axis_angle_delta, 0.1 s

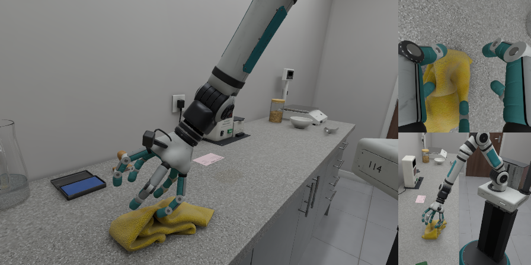R 604 -137 100, 60 14 -79, 1 -99 -16, 99, tips 0 -53 147, 51 -17 146, 31 43 146, -39 52 145, -58 -19 145. Camera 521 292 359, -8 -96 -27, -100 7 5

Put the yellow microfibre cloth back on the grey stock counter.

position: -1.7 -0.7 4.1; rotation: -0.67 0.30 0.68 2.2; gripper: 9.1; thumb: 0.0 0.0 0.0; index: 0.0 0.0 0.0; middle: 0.0 0.0 0.0; ring: 0.8 -0.9 0.2; little: 0.7 0.2 0.1
